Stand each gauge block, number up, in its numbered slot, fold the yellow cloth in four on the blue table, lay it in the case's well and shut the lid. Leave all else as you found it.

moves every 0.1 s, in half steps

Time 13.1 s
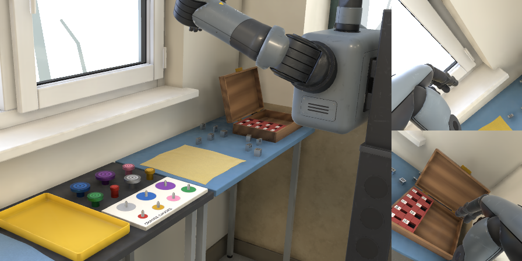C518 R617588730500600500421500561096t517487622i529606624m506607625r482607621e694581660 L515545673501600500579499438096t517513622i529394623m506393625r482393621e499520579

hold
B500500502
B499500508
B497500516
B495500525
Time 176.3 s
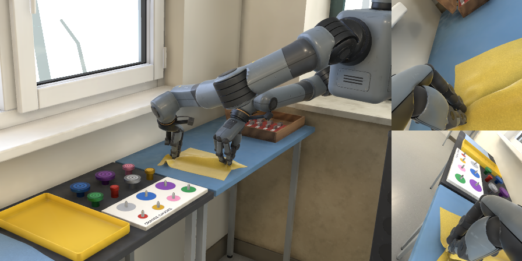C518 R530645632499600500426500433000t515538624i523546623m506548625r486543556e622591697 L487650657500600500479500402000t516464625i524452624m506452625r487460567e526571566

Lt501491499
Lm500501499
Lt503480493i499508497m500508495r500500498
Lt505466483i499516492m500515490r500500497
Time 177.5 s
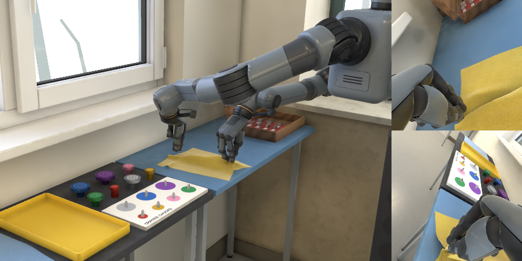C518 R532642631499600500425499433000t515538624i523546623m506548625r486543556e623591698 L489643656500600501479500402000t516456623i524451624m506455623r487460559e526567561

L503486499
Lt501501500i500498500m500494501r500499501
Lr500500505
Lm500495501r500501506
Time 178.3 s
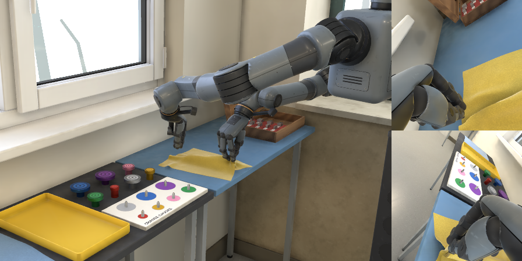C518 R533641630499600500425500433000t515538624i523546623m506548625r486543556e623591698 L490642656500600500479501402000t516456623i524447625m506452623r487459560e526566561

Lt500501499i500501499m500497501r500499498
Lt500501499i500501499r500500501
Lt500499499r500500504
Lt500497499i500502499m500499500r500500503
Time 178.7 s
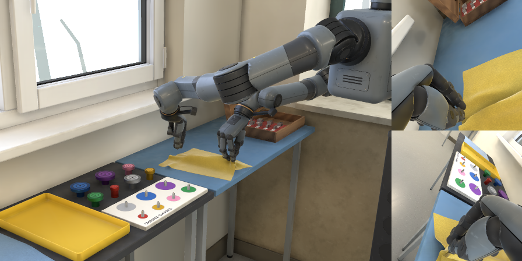C518 R533641630499600500426500433000t515538624i523546623m506548625r486543556e623591698 L490642656500600500479501402000t517458623i524447625m506450624r487459559e526566561

L503500499t500497499
R500502500 L507500497500502500500t500501500i500499500m500497501r500500502
L508500496500504500500t500505500i500496500m500494501r500501504
R499504502 L508500496500506500500t500511501i501490501m500489501r500501505
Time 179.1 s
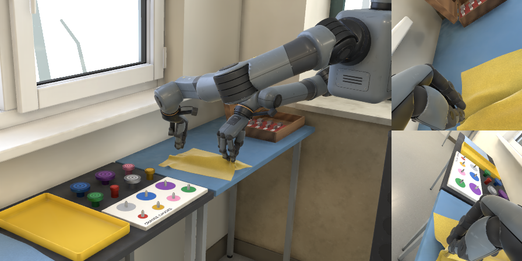C518 R533642630499600500426500433000t515538624i523546623m506548625r486543556e623591698 L491642655500600501477501403000t516459623i524446625m506447625r487459564e526566560

R499504502 L508500498500506500500t500506500i500495500m500495500
R499504502 L508500498500504500500t500508500i501492500m500493500r500500501
R500504500 L509502497500504500500t500504500i500497500m500497500
R500506500 L511502495500506500500t500507500i501493500m500493500
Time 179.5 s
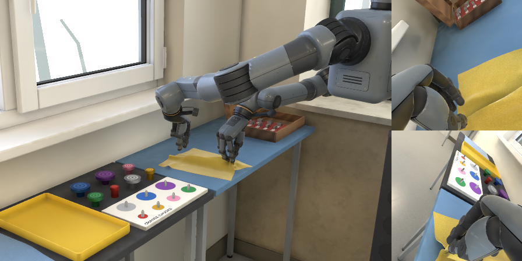C518 R532643631499600500426500433000t515538624i523546623m506548625r486543556e623591697 L492642655500600501474501404015t516469623i525437625m506438625r487460567e526566559

R499506502 L509500497t500504500i500497500m500496500
R499506502 L509500497500504500500t501506501i501494500m500494500
R499506502 L509502497500506500500t501503501i500497500m500497500
L508502496t500506500i501494500m500494500
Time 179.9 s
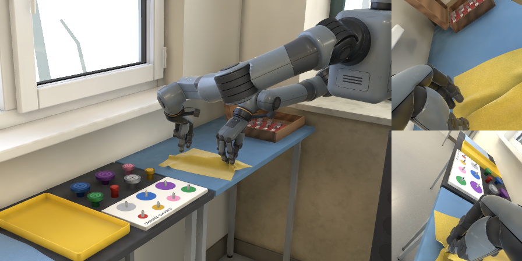C518 R532644631499600500425500433000t515538624i523546623m506548625r486543556e623592697 L495642654500600501470501405027t517475624i525431625m506432625r487460567e527566559

R499504502 L508500496500504500500t500502500i500498500m500498500
R499504502 L509500497500506500500t500506500i501494500m500494500
R500504500 L509500497500506500500t500502500i500498500m500498500
R500504500 L509502497500504500500t500507500i501494500m500493500
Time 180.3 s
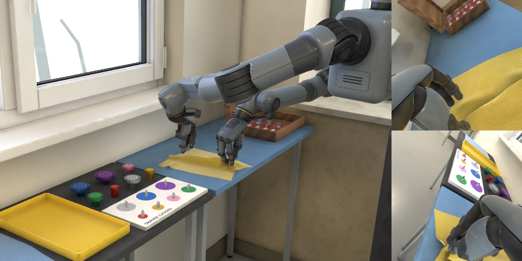C518 R532645631500600500425500433000t515538624i523546623m506548625r486543556e623592697 L497642653500600501466501406037t517480624i526426625m506426625r487460567e527566558

R500504500 L509502497500504500500t500502500i500499500m500498500
R500504500 L509500497500504500500t500507500i501494500m500494500
L507500497498504499500
Lm500496500
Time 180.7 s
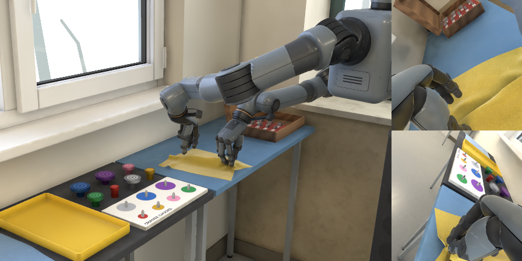C518 R532646631499600500425500433000t515538624i523546623m506548625r486543556e623592697 L498642652500600501464501407046t517484624i526422625m506422625r487460567e527566557

R499500502
hold
R500500500
L500504500
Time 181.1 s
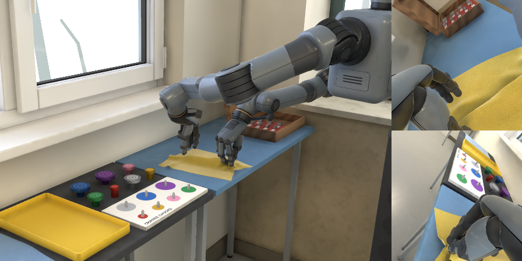C518 R532646631499600500425500433000t515538624i523546623m506548625r486543556e623592697 L498643652501600500463500407051t517487624i527420625m506419625r487460567e527566558

L500516500
L500528500
L500534500
L502534501
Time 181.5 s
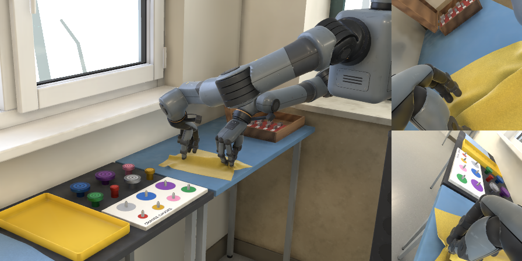C518 R532646631499600500425500433000t515538624i523546623m506548625r486543556e623592697 L498648652501600500463500407051t517487624i527419625m506419625r487460567e527569559

L503524499
L501514498
L499510497
L501510498499500502500i500499500e499498502
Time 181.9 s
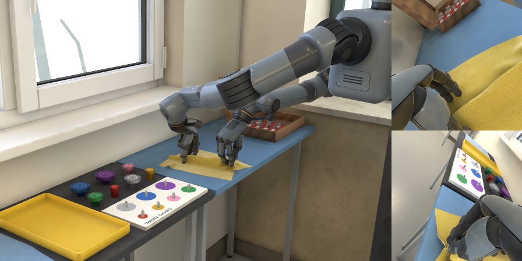C518 R532646631499600500425499433000t515538624i523546623m506548625r486543556e623592697 L498651653500600501463501407051t516487624i527420625m506419625r487460567e528570560

Le497496501
hold
hold
L499508497t501503500i500496500m500496500
hold
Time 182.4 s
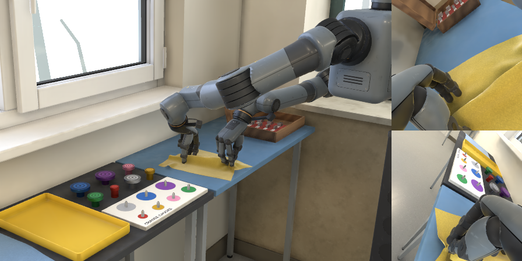C518 R532646631499600500425499433000t515538624i523546623m506548625r486543556e623592697 L498651653500600501463501407052t517487624i527419625m506419625r487460567e528570560

Lt501508500i501492500m500492500
L501506498500500500500t500505500i501495500m500496500
Lt500510500i501490500m500492500
Lt500507500i501494500m500495500
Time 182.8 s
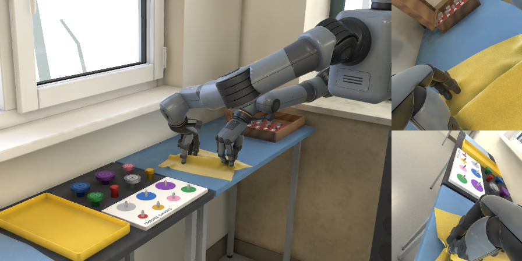C518 R532646631499600500425500433000t515538624i523546623m506548625r486543556e623592697 L498651653500600501463501407065t517493624i527411625m506412624r487460567e528570560

Lt500512499i501491499m500491499
Lm500493500
L500506500t500510499i501492499m500491500
Li500499500m500493500
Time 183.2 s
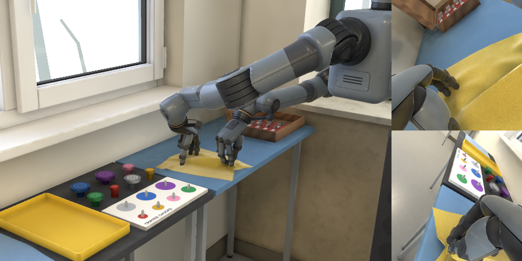C518 R532646631499600500425500433000t515538624i523546623m506548625r486543556e623592697 L498651653500600501463501407086t517505623i528402624m506404624r487460567e528570560

Lt500507499i500500501m500491500
Lt500505499i500500501m500493500
L501504498t500505499i500497501m500492501
L501504498499500497500t500502499
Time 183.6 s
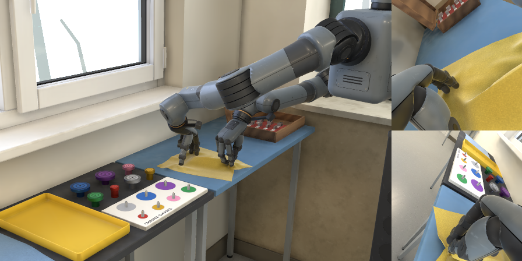C518 R532646631499600500425500433000t515538624i523546623m506548625r486543556e623592697 L498651653500600502463501407096t517512622i529399625m506395624r487460567e528570560

Lt500499500i500496499m500494500
Lt500498501
Lt500501500i501495498m500495499
Li501494498m500497500
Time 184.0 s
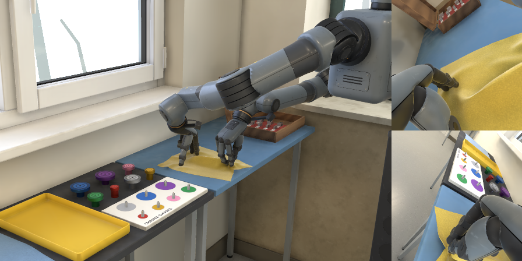C518 R532646631499600500425500433000t515538624i523546623m506548625r486543556e623592697 L498651653501600502463502407096t517513622i529397625m506389624r487460567e528570560

L501504498i501493498m500502501
L501502498m500505501
L501492498i500499500m500506501
L501482498t500497501i500503501m500508500
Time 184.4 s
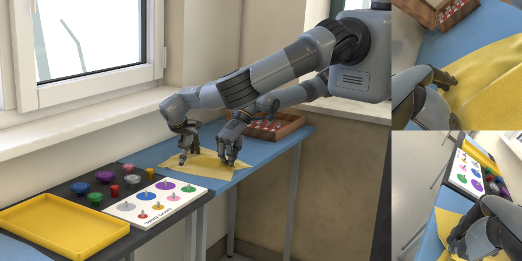C518 R532646631499600500425500433000t515538624i523546623m506548625r486543556e623592697 L499651652501600501463502407096t517514621i529392623m506391625r487460567e528570559

L500482500t500493502i500503501m500503500
L500490500t500486504i500506502m500505501r500500498
L500494500t500496501m500504500r500500501
L499496502t500494502i500506502m500505501r500500499
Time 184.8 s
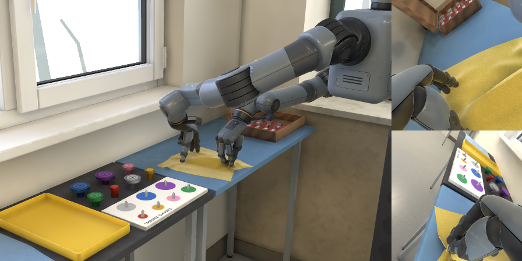C518 R532646631499600500425500433000t515538624i523546623m506548625r486543556e623592697 L499648652501600501463501407089t517504624i529398625m506398625r487460566e527568559

L500496500t500504499i500502500m500501500r500500501
L500496500t500500499i500503500m500504500
L500494500t500501499i500502499
L500494500499500502500t500498499i500501498m500504499
